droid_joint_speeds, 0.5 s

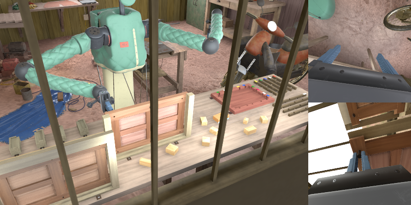R joints 65 74 -78 121 -18 -52 9, 818 -436 273, 100 -8 0, 0 0 -100, 12. L joints 87 15 79 124 86 101 41, 247 766 283, 0 0 -100, 0 100 0, 110. Torso joints 666. Base. Camera 1906 -812 1038, -73 43 -54, 51 86 0

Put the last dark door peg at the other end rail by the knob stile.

[0.00, -0.01, 0.01, -0.01, 0.00, 0.01, 0.00, 1.00, 0.00, 0.00, 0.00, 0.00, 0.00, 0.00, 0.00, 0.00, 0.000, 0.000, 0.000, 0.000]
